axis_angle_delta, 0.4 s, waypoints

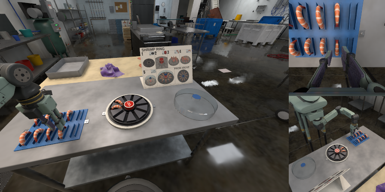R 591 306 925, 0 0 -100, 0 -100 0, 27. Base. Camera 240 -18 1313, 76 -17 -63, -21 -98 0

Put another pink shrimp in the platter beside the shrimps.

position: 0.1 -0.1 -2.4; rotation: 0.98 -0.21 -0.01 0.5; gripper: 2.2
